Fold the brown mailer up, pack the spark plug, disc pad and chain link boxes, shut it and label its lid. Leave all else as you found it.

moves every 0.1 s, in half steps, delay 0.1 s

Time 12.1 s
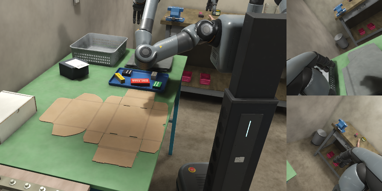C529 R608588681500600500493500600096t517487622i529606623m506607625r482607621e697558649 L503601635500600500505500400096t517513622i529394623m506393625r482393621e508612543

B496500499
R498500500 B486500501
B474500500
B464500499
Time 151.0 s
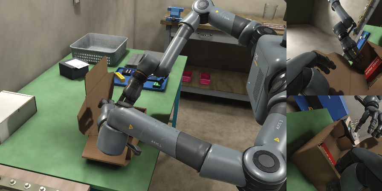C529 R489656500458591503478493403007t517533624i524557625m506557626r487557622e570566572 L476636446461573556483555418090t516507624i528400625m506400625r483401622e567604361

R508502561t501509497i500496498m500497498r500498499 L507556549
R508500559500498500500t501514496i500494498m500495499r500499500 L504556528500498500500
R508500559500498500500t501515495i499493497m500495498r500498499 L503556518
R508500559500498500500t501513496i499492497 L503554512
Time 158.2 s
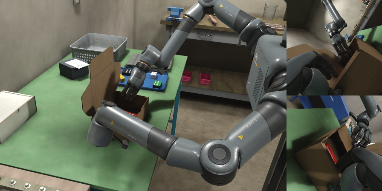C529 R492656526457590501482493402005t517535623i524556624m506555624r487555620e577556574 L473651473473575561474555421027t518468621i526429624m506421624r484418621e552616381

L507504517494498506500t499522503
L503506510492498505500t500514500e498488494
L502508504493498508500r500501500e498488494
L500508500493498508500
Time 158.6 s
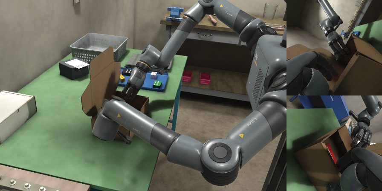C529 R492656526457590501482493402005t517535623i524556624m506555624r487555620e577556574 L474652476467577555473548417052t516492624i526423625m506423625r485422621e552613380

Lt501498500
Lt501498501i500502500m500501500r500502500
Lt501489500i500505499m500503499r501507500
Lt501482499i499509499m500504499
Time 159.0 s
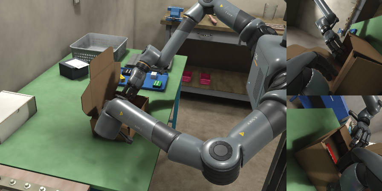C529 R492656526457590501482493402005t517535623i524556624m506555624r487555620e577556574 L474653476465577553472545415053t516493624i526424625m506423625r485423621e552613379

Lt501477497i499511498m500505499
Lt501484498i500506499
Lt501491499i500506499m500506500r500504500
Lt501497500i500503500r501506500
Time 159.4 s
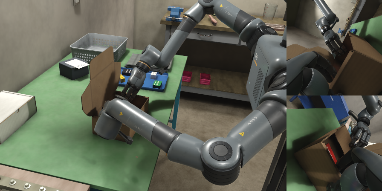C529 R492656526457590501482493402005t517534623i524556624m506555624r487555620e577556574 L474653475465577553472546415030t517477623i525433623m506428624r485429621e552613379

Lt500499500i500502500r501506500
Lt500500501r500505500
L500502502498500500500t500498500
L498512506486502501500t501489498i500505499m500502500r500501500
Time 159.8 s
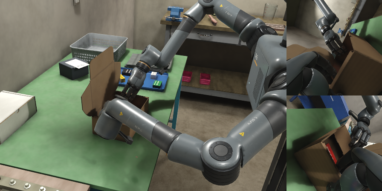C529 R492656526457590501482493402005t517534623i524556624m506555624r487555620e577556574 L474653475465577553472545415029t517479623i525434624m506432624r486436621e552613379

L495524508472504502500t502479495i499510498m500505499
L495526508470504502500t503476493i499512497m500506498
L499524508474502500500t504477493i499512497m500507498
L503526510478502498500i499510497m500507499r500505500
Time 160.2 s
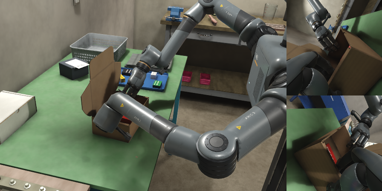C529 R493656526457590502481493402005t517534623i524556624m506555624r487555620e577556574 L473656475464585539470529409012t515468621i525442622m506437622r486437621e548607382

L503530510478502498500i499509497
L503534512478504496500t505484496i499510497
L503536510478504494500t504482495i499509497r500504498
L502540506478502494500r500504498
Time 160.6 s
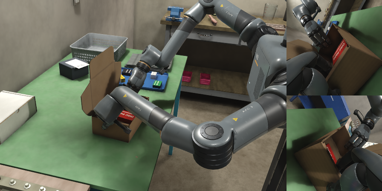C529 R493656526457590502481493402005t517534623i524556624m506555624r487555620e577556574 L473659475465590525469514406011t515469621i525442623m506441623r486441621e545603385

L500538504478500494500t505480493r500503499e484492525
L500536500482500495500e489494519
L500534498486502495500e493494514
L500528496e495500510
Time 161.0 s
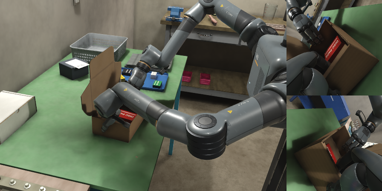C529 R493656526457590502481493402005t517534623i524556624m506555624r487555620e577556574 L473662475466593514469503405011t514469621i525442623m506441623r486442620e542601388

L500520496t505482494i499509497r500503499
L500518496500500498500t505480494i499512497m500506499
L500518494502500496500
L500518494502500496500
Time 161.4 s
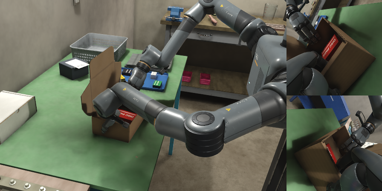C529 R493656526457590501481493402005t517534623i524556624m506555624r487555620e577556574 L472663475467594512468501405008t515467621i524443623m506442622r486443620e542600389

L500516496504500496500t504481494i499512496m500506499r500503499
L500516494506500496500i499512495m500506498
L499516492506500494500
L497516492508500495500
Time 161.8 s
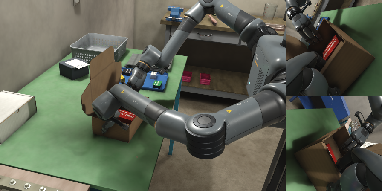C529 R493656526457590501482493402005t517534623i524556624m506555624r487555620e577556574 L472663474468593516468506405004t514465621i524445624m506444624r487443620e543602388

L497514490510500495500
L497514490513500493500
L497516490513500491500
L497514492511500489500
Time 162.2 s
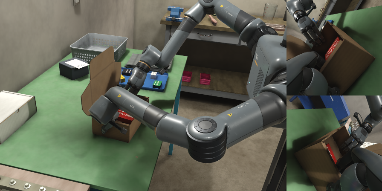C529 R493656526457590501482493402005t517534623i524556624m506555624r487555620e577556574 L472663474472593524468515407003t514464621i524445624m506443624r486441621e544605388

L497514492507500490500t505483494i499513494m500508496r500506498
L498514494504500494500
L498514494
hold
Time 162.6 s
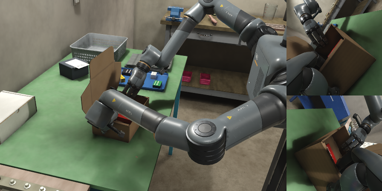C529 R493656526457590501482493402005t517534623i524556624m506555624r487555620e577556574 L472663474476593529468521408003t514464621i524444624m506443624r486441621e544606389

hold
L500514494496496506500t505486496i499511496m500507497r500505498
L500512494495496514500t504491498i499509497m500505498r500504498
L502512494495496518500t504494499i499507498r500505498
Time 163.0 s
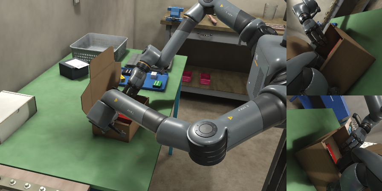C529 R493656526457590501482493402005t517534623i524556624m506555624r487555620e577556574 L472663473470592527468517407004t514464621i524444624m506443624r486441621e545606387

L502510496495496520500t503496500i500506498
L502510496497496520500t503497500i500505498m500504498r500504499
L502510496499496520500t502497499i500504498r500503499
Rt501513496m500495498 L500510494499498520500i500503499m500502499
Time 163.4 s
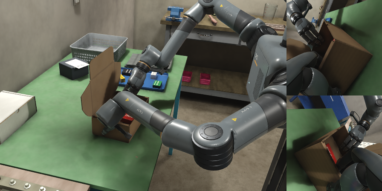C529 R493656526457590501482493402005t517535623i524557625m506555624r487555620e577556574 L472663474458587524468511406006t516466623i524445624m506444624r486442621e546605383

L500512494501498520500t500497499i500502499e511494481
L502516494504496524500
L502520494508496529500i500504499m500503499
L502522494507498519500
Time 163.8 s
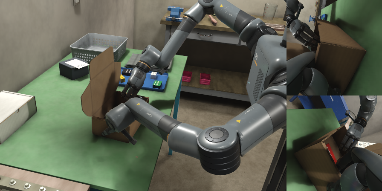C529 R493656526457590501482493402005t517535623i524557625m506555624r487555620e577556574 L472664474443578525468507405006t515467622i524445623m506443624r486442621e549604378

L503528492501500508500i500503500
Lt502494499m500502500r500500501
L501528492i500503499
hold
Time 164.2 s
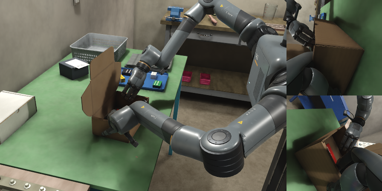C529 R493656526457590501482493402005t517535623i524557625m506556624r487555620e577556574 L473664474440576525469506405006t516467623i524445624m506444624r486442621e550605377

Lt502494499i500504499r500502499
L501530492
L501538492
L501544492
L501544492
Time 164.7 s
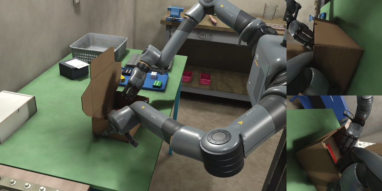C529 R493656526457590501482493402005t517535623i524557625m506556624r487555620e577556574 L473665474440576525469507405006t516467623i524446624m506444624r487443621e550605377

L501542492
L501530492
L501520492
L499518492
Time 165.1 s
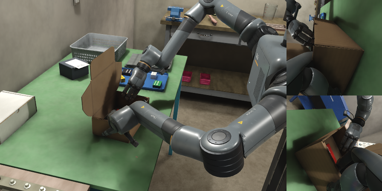C529 R493656526457590501482492402005t517535623i524557625m506556624r487555620e577556574 L473665474440576525469506405006t516467623i524446624m506444624r487443621e550605377

hold
hold
Rt501506499i500496499m500497499 L503504492t501497499i500502499m500501499r500501500
R496500502t500499500i500499500m500499500 L505492492504502504500t499500500i500501500m500501500r500501500
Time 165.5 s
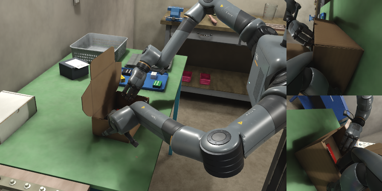C529 R493656526457590501482492402005t517535623i524557625m506556625r487555620e577556574 L473664473440576525469506405006t516467623i524445625m506444624r487443621e551604377

R498496502i500501500m500501500r500501500 L502488494t500501500i500499500m500499500r500499500
R500490502t500498500i500501500m500502500r500502500e504496502 L500480496t500502500i500498500m500498500r500498500
R502456504t500498500i500502500r500503500e516478503 L502448496498502496500t500503500i500498500m500497500r500497500
R503424508500502498500t500497500i500502500m500502500r500503500e530456500 L508414497497500488500t500503500i500498500m500497500r500497500
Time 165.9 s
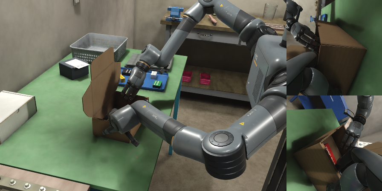C529 R492652526457590501482493402010t517533624i525560625m506559625r486558620e579553575 L473659472441576526468507406011t516469623i524442625m506441625r486441621e551602375

R516426525497510490500t500492500i501509499m500508499r499509500e538458507 L515408487497492482500t500508500i501490499m500490499r499491500
R527448544495516484500t500489500i501513499m500512499r499512500e542478523 L520424475498484478500t500508500i501487499m500489499
R532472558493520479500t500491500i501510500m500512500e544500535 L520444469502476478500t501505500i501488499m500492500r499492500
R533492567494522475500m500507500r499507501e541510537 L520464467503472480500i500495500
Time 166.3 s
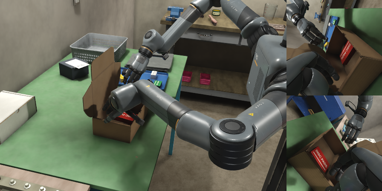C529 R497640533465594503473493404028t517525624i526570625m506567624r486567620e586547577 L477643468449584520477509403028t516476623i525432624m506432624r486433621e552593372

R533498569494522475500e538514533 L521478465503470482500
R535496567494522475500e536512529 L521482463503470482500
R537496565494524475500e536510525 L523484462501470482500
R533496567494524475500e533510520 L523484464501468482500
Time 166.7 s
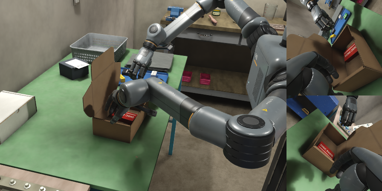C529 R505639548483598503456495411034t517521624i526572625m506572624r485572621e595550585 L482638460458590511501513401031t517477623i526430624m506430625r485430621e558586366

R523498572494524477500e525514518 L521484463503468482500
R506502579495524482500e515522517 L519486463503470482500
R484508581497524488500e501532516 L519486463503470484500
R466514582498524494500e487542513 L521484463503468482500
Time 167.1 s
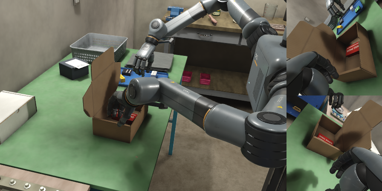C529 R508640567499600500437500422034t517521624i526572625m506572624r485572621e600556590 L487634451469595504530513405031t517477623i526430624m506430625r485430621e567579360

R456516581500522498500e481548511 L521484461503468482500
R452516579500522500500e475548506 L521484461501470482500
R450516577500522500500e472550502 L519484461501470482500
R450516577502522500500 L519484461503470482500
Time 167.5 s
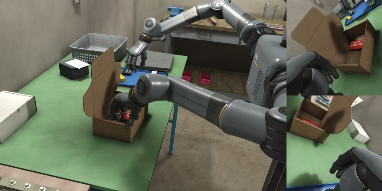C529 R497643584501600499425500434034t517521624i526572625m506572624r485572621e595567591 L492630442482598500553509416031t517477623i526430624m506430625r485430621e574574356

R450518577502522502500 L521484461503468482500
R450516577502520502500 L521486461503468482500
R450516577502520500500 L519484461503470484500
R453514571502520502500 L519486465501472484500
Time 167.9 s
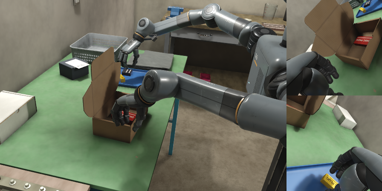C529 R488647599501600500416500445034t517521624i526572625m506572624r485572621e587574589 L497628434494600500571504429031t517477623i526430624m506430625r485430621e580570355

R471508542502512502500 L512492479501482490500
R489502515
hold
R500498500
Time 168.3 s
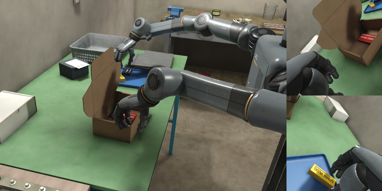C529 R483648607500600500413500451034t517521624i526572625m506572624r485572621e579584584 L499626431500600500578501437030t517477623i526430624m506430625r485430621e584567354

R498502496502500502500t500501500i500499500m500499500
R490524475512500507500 L500500500
R481544455521498512500
R481546453521496512500
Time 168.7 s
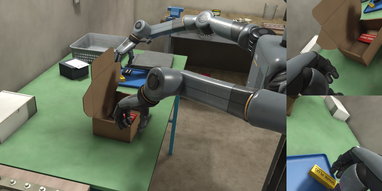C529 R480654602496600508413500451033t517522624i526571625m506571624r485572621e582580586 L499626431500600500578500437030t517477623i526430624m506430625r485430621e584567354

R486542467515498509500
R493536485
R500532496
R500528500
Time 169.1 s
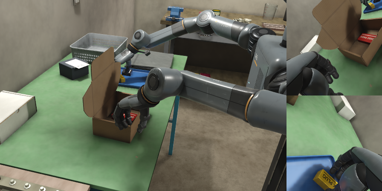C529 R479662598492599515413500450033t517522624i526571625m506571624r485572621e581582586 L499626431500600500578500437030t517477623i526430624m506430625r485430621e584567354

R500524500
R500516500
R500504500
hold
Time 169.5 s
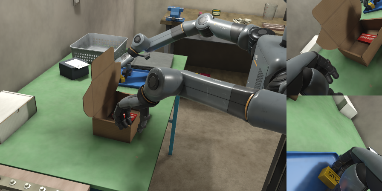C529 R478665598491599515413500450033t517522624i526571625m506571624r485572621e581585585 L499626431500600500578500437030t517477623i526430624m506430625r485430621e584567354

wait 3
Rt500505500i499494500m500496500r500494500
hold
Rt500505500i499493499m500496500r501494500
Rt500504500i499493499m500496500r501494500
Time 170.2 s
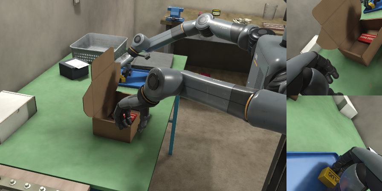C529 R478665598491599515413500450024t517526624i525566625m506568624r486567621e581585586 L499626431499600500578500437030t517477623i526430624m506430625r485430621e584567354

Rt500501500i499494500m500496500r501494500
Rt500499500i500499500m500496500r500499500
Ri500501499m500496500
Rm500495500r500501499
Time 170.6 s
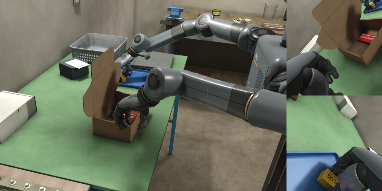C529 R478665598491599515413500450022t517525624i525563625m506564624r486563622e581585586 L499626431499600500578500437030t517477623i526430624m506430625r485430621e584567354

Rt500505499i500496499m500500499r500498499
Rt501511498i499493499m500500499
Rt501515496i499491498m500498498
Rt501515496
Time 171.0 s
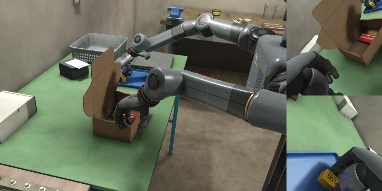C529 R478665598491599515413500450021t517526624i525563624m506563624r486563621e581585586 L499626431499600500578500437030t517477623i526430624m506430625r485430621e584567354

hold
Rr500498499
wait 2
R500496500
R500490500
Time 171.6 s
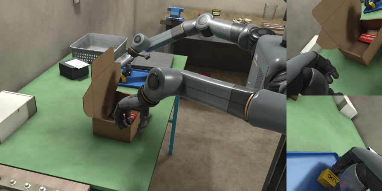C529 R478665598491599515413500450019t517527623i525562624m506563624r486563621e581585586 L499626431499600500578500437030t517477623i526430624m506430625r485430621e584567354

R500476500
R500460500
R500444498
R500434498
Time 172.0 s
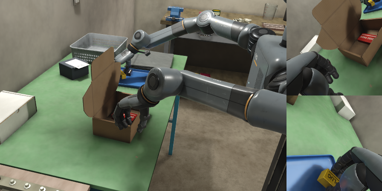C529 R478659598491599515413500450019t517527623i525562624m506563624r486563620e582581586 L499626431500600500578500437030t517477623i526430624m506430625r485430621e584567354

R500444500
R502474500
hold
R500500500
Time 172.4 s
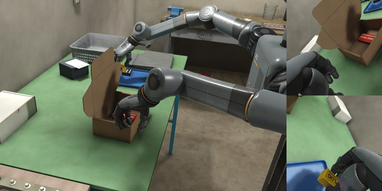C529 R479650598491599515413500450019t517527623i525562624m506563624r486563620e583575587 L499626431499600500578501437030t517477623i526430624m506430625r485430621e584567354

hold
R515494481500494500500
R544484451500484500500
R563476428500478500500
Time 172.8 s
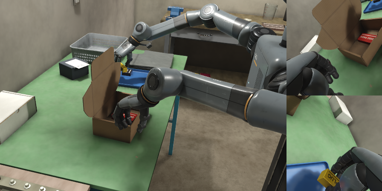C529 R481649595491599515415500447019t517527623i525562624m506563624r486563620e585574587 L499626431500600500578500437030t517477623i526430624m506430625r485430621e584567354

R570474423500476500500
R568476421500476500500
R568478421498476500500
R566478420498476498500
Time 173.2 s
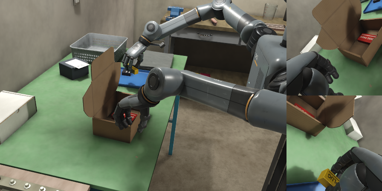C529 R498643576487598513427500431019t517527623i525562624m506563624r486563620e601563593 L499626431500600500578500437030t517477623i526430624m506430625r485430621e584567354

R562478418498476498500
R544480411500478498500
R521486403500480498500t502513497i499491497r500499500
R495492399498484498500
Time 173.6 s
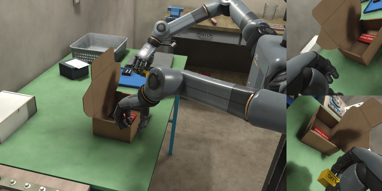C529 R508639557486598511440500420019t517527623i525562624m506563624r486563621e605560593 L499626431499600500578501437030t517477623i526430624m506430625r485430621e584567354

R477498398498488498500
R467500399500490500500
R467500399500490500500
R469498400500490500500
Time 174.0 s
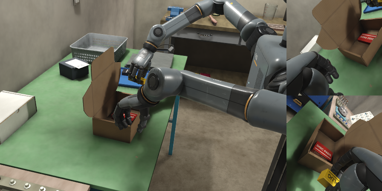C529 R502639534486599510447501415019t517527624i525562624m506563624r486563621e592557587 L499626431500600500578500437030t517477623i526430624m506430625r485430621e584567354

R469498400500490502500
R467498399498490502500
R467498399498490500500
R469498402500490500500
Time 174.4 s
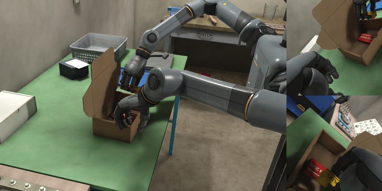C529 R495639512485599508453500412019t517527624i525562624m506563624r486563621e578557575 L499626431499600500578500437030t517477623i526430624m506430625r485430621e584567354

R469498402500490502500
R469506404500490502500
R470520410500490502500
R477542430
